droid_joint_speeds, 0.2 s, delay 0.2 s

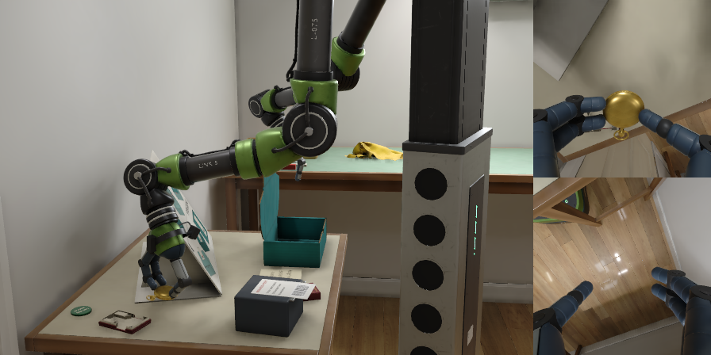R joints 22 28 50 -16 -115 -24, 507 -425 130, 0 0 -100, 100 0 0, 74, tips 0 -46 145, 12 45 147, -12 45 147. L joints 23 -5 84 -21 -104 -40, 347 367 64, 11 -2 -99, -95 27 -12, 36, tips 0 27 129, 12 -26 130, -12 -25 130. Torso joints 833. Base. Camera -462 1310 583, 50 -84 -23, -86 -51 -2

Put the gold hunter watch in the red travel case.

[0.00, 0.00, 0.00, 0.00, 0.00, 0.00, 0.41, 0.000, 0.000, 0.000, 0.000, 0.000, 0.000, 0.000, 0.000, 0.000, -0.01, 0.05, -0.11, -0.33, 0.67, -1.02, 0.84, 0.000, 0.000, 0.000, 0.000, 0.000, 0.000, 0.000, 0.000, 0.000, 0.000, 0.000, 0.000, 0.00]
